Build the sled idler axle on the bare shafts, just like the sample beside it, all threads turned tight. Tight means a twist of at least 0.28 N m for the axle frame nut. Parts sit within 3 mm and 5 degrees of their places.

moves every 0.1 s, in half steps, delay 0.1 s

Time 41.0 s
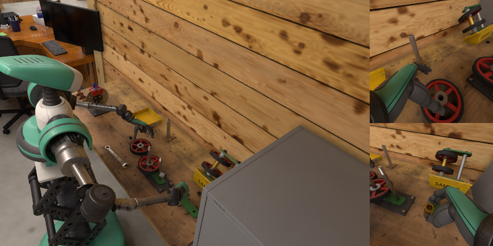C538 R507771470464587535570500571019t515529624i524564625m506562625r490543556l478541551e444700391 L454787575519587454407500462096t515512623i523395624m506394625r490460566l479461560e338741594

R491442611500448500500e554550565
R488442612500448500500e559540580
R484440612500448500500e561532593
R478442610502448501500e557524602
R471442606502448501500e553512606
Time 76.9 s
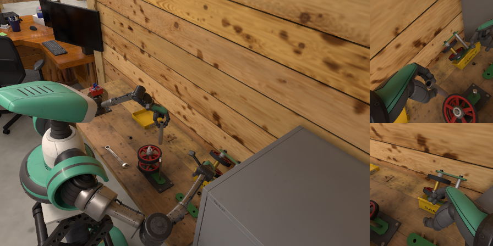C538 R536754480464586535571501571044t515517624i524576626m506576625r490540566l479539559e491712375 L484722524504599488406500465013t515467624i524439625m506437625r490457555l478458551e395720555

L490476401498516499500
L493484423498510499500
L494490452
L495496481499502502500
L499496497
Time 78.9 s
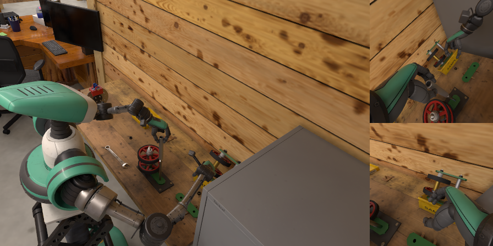C538 R536754480464586535571501571044t515517624i524576626m506576625r490540566l479539559e491712375 L487724501507599490404504473013t514467624i524439625m506437625r490457555l478458551e405721549

L498514499
L498528499
L500534500
L500532500
L498540499
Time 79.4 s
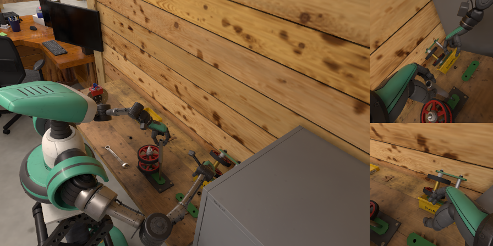C538 R536754480464586535571501571044t515517624i524576626m506576625r490540566l479539559e491712375 L487732501507599490404504473013t514467624i524439625m506437625r490457555l478458551e402724549

L500548500
L499560502
L499566502
L500570500499500497500
L500570500
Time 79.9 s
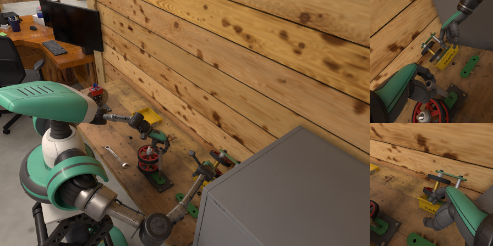C538 R536754480464586535571501571044t515517624i524576626m506576625r490540566l479539559e491712375 L487748501508599490404505473013t514467624i524439625m506437625r490457555l478458551e395731548

L500570500
L500568500500500500500
L500556500
L500542500t502481494i499507498
L499530502
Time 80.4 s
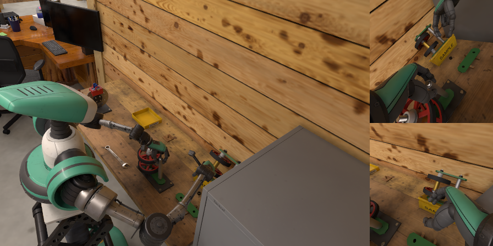C538 R536754480464586535571501571044t515517624i524576626m506576625r490540566l479539559e491712375 L487764501508599490404505473013t514467624i524439625m506437625r490457555l478458551e390736547

L500522500
L500512500
hold
hold
R493524489492502493500t500497500i500503500m500503500 Lt501486495i499505498m500508496
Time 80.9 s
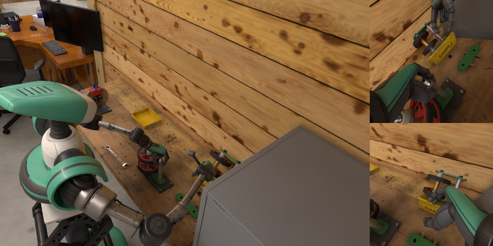C538 R536754480464586535571501571044t515517624i524576626m506576625r490540566l479539559e491712375 L487766501508599490404505473013t515467624i524439625m506437625r490457555l478458551e389737546

R482548475484504483500t500492500i500508500m500508500 L500502500t500495499i500502500m500503499
R473574460475506476500 Lt500501500i500499500m500499500
R466592452469508470500 Lt500501500i500499500m500499500
R463600449466508468500 Lt500501500i500498500m500498500
R464596451466508468500 L499498502t500502500i500497500m500498500
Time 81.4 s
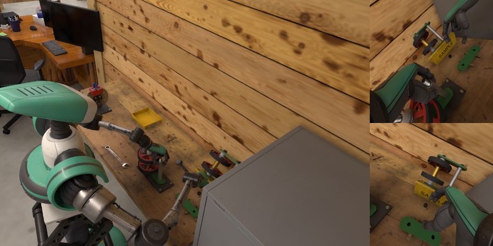C538 R530774469486598515575500566060t515510624i524584626m506584625r490540566l479539559e488714367 L487767501508599490404505473018t515469624i524438625m506435625r490457555l478458551e389737546

R472576462473506475500 L496482514t500506500i500494500m500494500r500501501l500501501e496486514
R482554473482504484500 L493466531t500504500i500497500m500498500r500501502
R490528485491502492500 L492456551500494500500t500504500i500496500m500497500r500502506l501502505
R496510495 L494452571502484501500r500501504l501501503
L498452592502474504500m500499500l501502504
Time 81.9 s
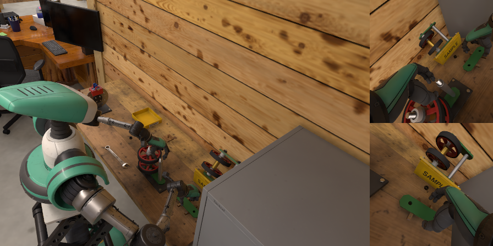C538 R526787462500600501577500563060t515509624i524584626m506584625r490540566l479539559e486718366 L486758512508599491405505468028t515475624i524432625m506431625r490459560l478460554e386731551

L498456604502468504500r500502504l501502503
L485476610502464504500
L466500610503462502500l500500502
L449522604503462502500r500500502e436478520
L438538596502464504500l500500501
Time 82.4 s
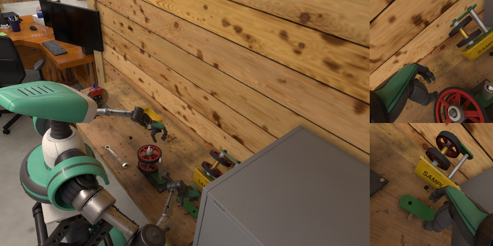C538 R526787462500600501577500563060t515509624i524584626m506584625r490540566l479539559e486718366 L479755541508600495421503439029t515475624i524431625m506431625r490461564l479461558e376725557

L433548588502464504500l500500502
L433554581502464504500r500499501
L430556577502464504500
L427560575502464504500
L426562572501462505500
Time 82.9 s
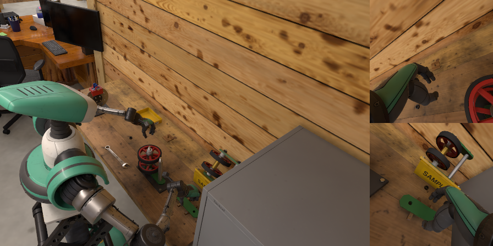C538 R526787462500600501577500563060t515509624i524584626m506584625r490540566l479539559e486718366 L461770563506600499445502417029t515475624i524431625m506431625r490460566l478461560e359721558

L426562572501462505500
L428562573500464504500
L428562573500464504500e473480502
L430560570500464504500
L433556565502468504500
